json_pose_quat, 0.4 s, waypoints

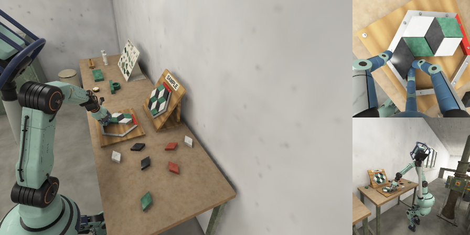R 284 436 57, 29 25 -92, 52 -85 -7, 32, tips 0 -53 147, 7 6 147, -9 6 147. Base. Camera 278 -595 871, 33 70 -63, 91 -41 3
{"arm": {"position": [0.284, 0.436, 0.057], "rotation": [0.086, -0.946, -0.258, -0.179], "gripper": 0.032, "thumb": [0.000, -0.053, 0.147], "index": [0.007, 0.006, 0.147], "middle": [-0.009, 0.006, 0.147]}, "base": [0.000, 0.000, 0.000]}

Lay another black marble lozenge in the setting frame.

{"arm": {"position": [0.284, 0.436, 0.044], "rotation": [0.095, -0.945, -0.256, -0.179], "gripper": 0.017, "thumb": [0.000, -0.044, 0.146], "index": [0.005, 0.001, 0.145], "middle": [-0.007, 0.000, 0.145]}}
